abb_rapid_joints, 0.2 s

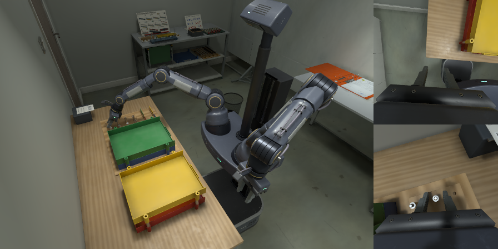R joints 31 57 -3 54 -2 28 -24, 666 -542 50, 53 -11 -84, -21 -98 0, 36. L joints 15 -14 -7 114 -19 66 -18, 302 380 281, 14 0 -99, -1 -100 0, 40. Torso joints 485. Base. Camera 680 663 977, -34 -68 -65, -90 44 0
T_ROB_R: MoveAbsJ [30.9,57.2,-3.1,53.5,-1.7,28.1,-23.9], vmax, fine, tool0;
T_ROB_R: g_MoveTo 35.9;
T_ROB_L: MoveAbsJ [14.8,-13.8,-6.9,113.7,-18.5,65.7,-18.0], vmax, fine, tool0;
T_ROB_L: g_MoveTo 39.8;
Set_torso [485.2];
Set_base [0.0,0.0,0.0];

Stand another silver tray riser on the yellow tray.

T_ROB_R: MoveAbsJ [31.0,57.3,-3.1,53.6,-1.7,27.9,-24.0], vmax, fine, tool0;
Set_base [-0.2,-0.1,0.0];
